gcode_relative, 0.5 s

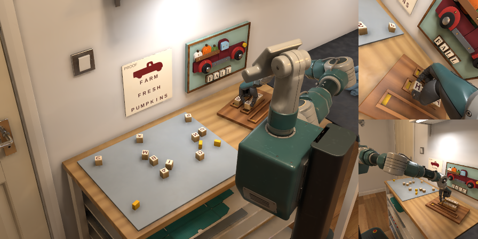R 445 -576 61, -9 -2 -100, 100 0 -9, 11, tips 15 28 124, 16 64 125, 6 45 63, -10 43 56, -22 41 51. Base. Camera -325 937 1220, 48 -64 -60, -80 -61 0

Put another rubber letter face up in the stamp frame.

G91 G1 X2.3 Y-2.0 Z-2.9 A0.5 B0.4 C-1.2 S0.0
M100 (thumb) 0.9 -0.2 -0.5
